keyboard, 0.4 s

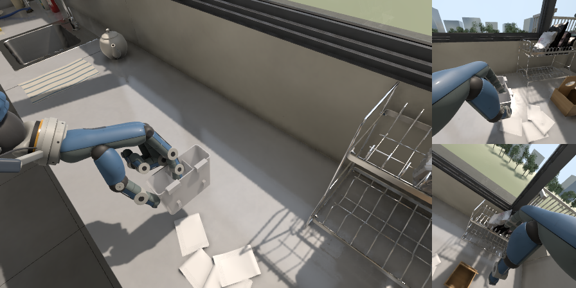R 249 177 62, 0 100 0, 73 0 68, 154, tips 26 -17 196, 37 167 199, 7 168 200, -22 168 194. L -152 470 305, 48 83 -28, -68 14 -72, 26, tips 27 -40 198, 28 -110 200, 11 -72 101, -19 -69 91. Camera 1523, -5 74 67, 100 7 0

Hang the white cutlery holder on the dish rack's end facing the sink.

L> d63 r56 w34 i2 j2 x15
